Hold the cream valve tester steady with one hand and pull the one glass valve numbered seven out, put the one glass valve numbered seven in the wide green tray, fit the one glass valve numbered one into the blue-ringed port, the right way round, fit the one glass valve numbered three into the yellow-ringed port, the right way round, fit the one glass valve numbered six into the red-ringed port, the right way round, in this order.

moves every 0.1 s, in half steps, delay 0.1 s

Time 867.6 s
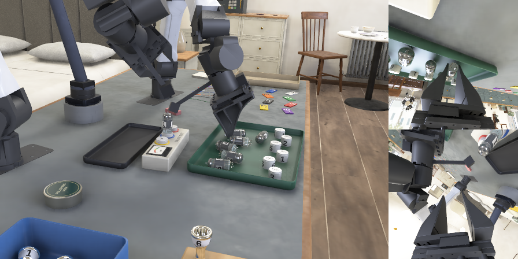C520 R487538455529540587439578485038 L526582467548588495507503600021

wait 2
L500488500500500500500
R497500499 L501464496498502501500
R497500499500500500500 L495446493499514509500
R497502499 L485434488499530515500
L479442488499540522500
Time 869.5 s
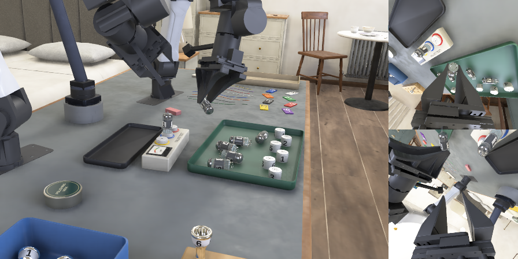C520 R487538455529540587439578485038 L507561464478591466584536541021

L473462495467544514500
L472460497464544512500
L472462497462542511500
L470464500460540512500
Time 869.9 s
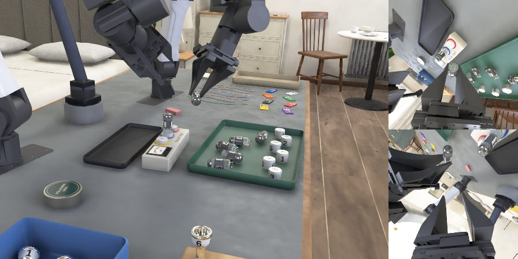C520 R487538455529540587439578485038 L502556463458580457587549507021

L468468500458540512500
L470470498455538511500
L472470497455534509500
L473468497452530508500
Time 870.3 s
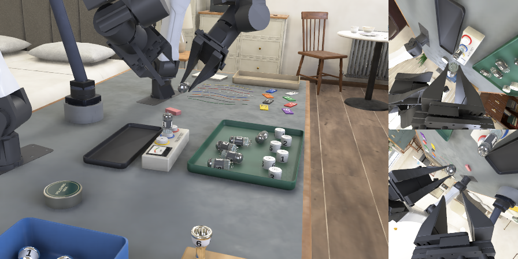C520 R487538455529540587439578485038 L497552463442566451581552474021

L473468497449528507500
L476470498453524506500
L478472499460520506500
L485476499468514505500
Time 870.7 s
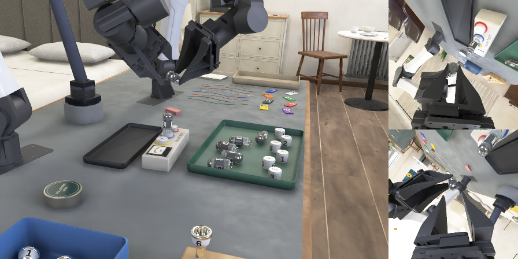C520 R487538455529540587439578485038 L492547462429545446570542442021

L489482499475508502500
L494486500485504501500
L498490501
hold
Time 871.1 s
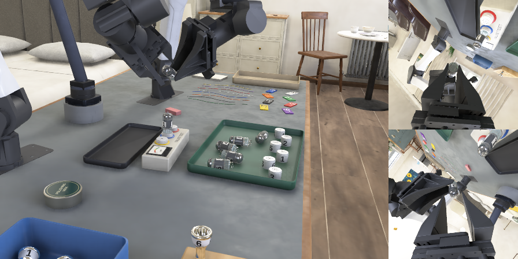C520 R487538455529540587439578485038 L490545462425537445566536434021

hold
R501506515
R504512530
R508518535500500500500
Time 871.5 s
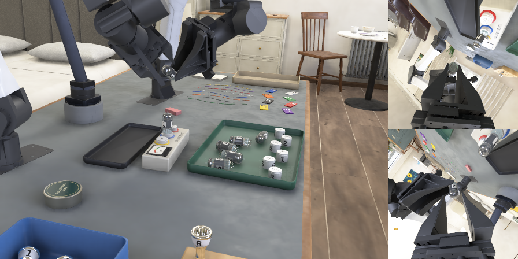C520 R487538456529539587439578485038 L490545462425537445566536434021

R507520532
R505516521501500502500
R504514511
R502512506
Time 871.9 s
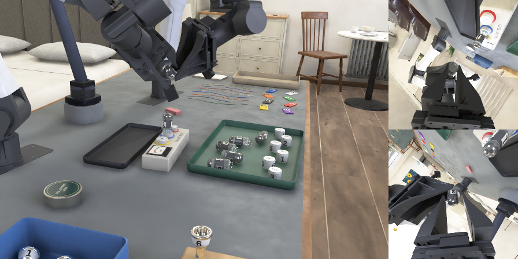C520 R489541462529539588439578486038 L490545462425537445566536434021

hold
hold
R500508500499500503462
hold
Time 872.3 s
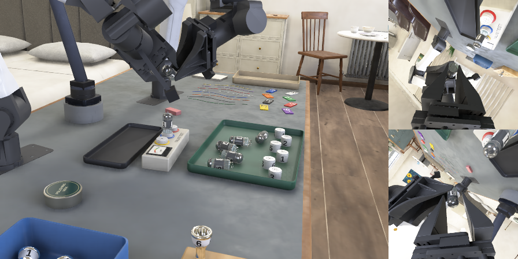C520 R489541462529539588439578486038 L490545462425537445566536434021

hold
hold
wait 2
R500508500 L500492500496500501521
hold
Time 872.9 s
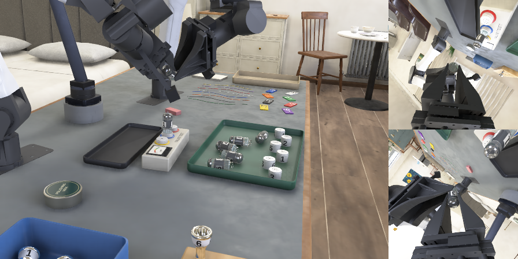C520 R489541462528539588439578485021 L490545462425537446566536434021

hold
hold
L500492500
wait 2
R501494496496506512500 L508492506498500501500
R502480489493514522500 L520490510501498502500
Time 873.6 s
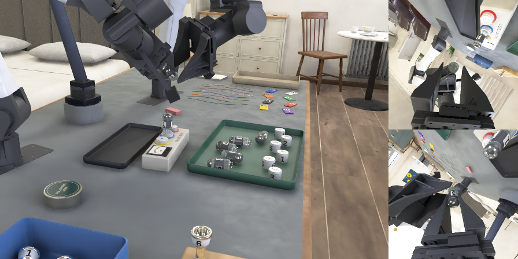C520 R489542462528539588439578485021 L490545462425537445566536434042

R505462484488520532500 L544484518508488506500
R504452480486526539500 L567482523513476508500
R503452478485530541500 L581484527521466512500
R500458475483530542500 L584486528524462515496
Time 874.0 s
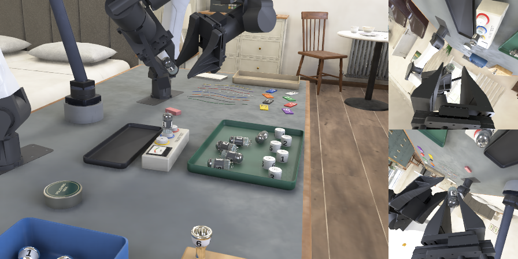C520 R489536459530550581423563489021 L497542466428538442570541441042

R498470475481530543500 L586486527525458517500
R498482475480532541500 L586486527523456517500
R497504473480534539500 L586488527523456517500
R499522473477534538500 L585488526522456520500
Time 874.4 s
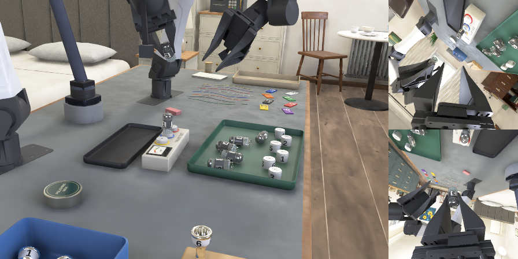C520 R489530455529568568408539501021 L513539471442541430577556469038

R497548472475536538500 L585486526520456521500
R495568472473536537500 L583486526520454521500
R494586470472536535500 L585486526518454521500
R496600470473534531500 L583488526516456522500
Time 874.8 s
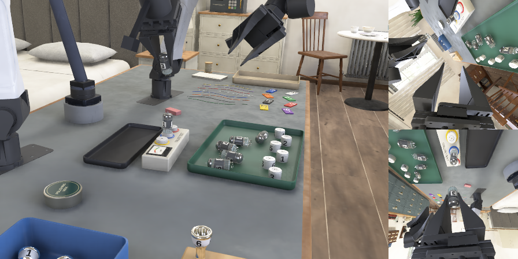C520 R488538449524584549403517519021 L529536476458544421573569500038

R497612472473534526500 L578490524513460519500
R496610476474530522500 L566492519510466516500
R497592484482520515500 L551496514506474513500
R497566492490510508500 L537498510505482509500
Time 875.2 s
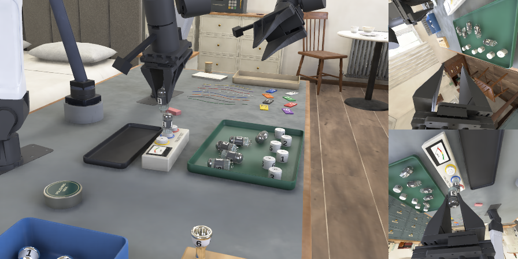C520 R488557443517594529408505539021 L542534481474546415559577524038

R497544499 L523500507504488505500
R498530501
R498520501 L509504501
hold
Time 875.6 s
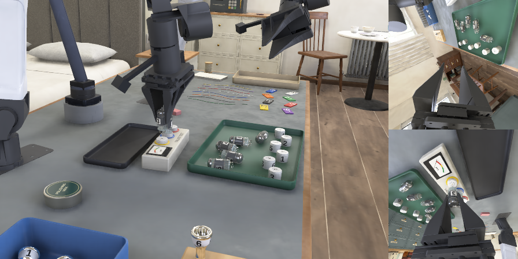C520 R488566443516596524410504542021 L546533482478547414554579530038

hold
hold
R496512499498498505500
R495516498498494505500
R497516497
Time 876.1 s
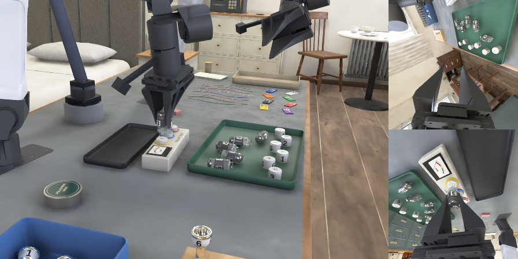C520 R488567443515596524409504542021 L546533482479547414554579530038

R500512500
R501512502
R500512500
hold
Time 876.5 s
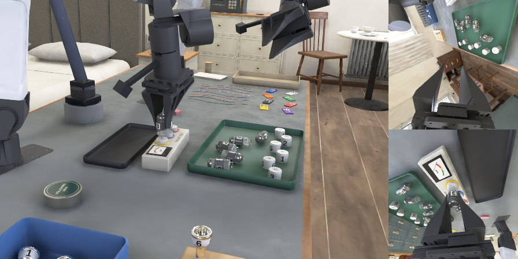C520 R488568442514596524409503540021 L546533482479547414554579530038

hold
R490516497498502505500
R479526495498502511500
R463540492496496520500
R448556490493490528500
R439566487493494534500
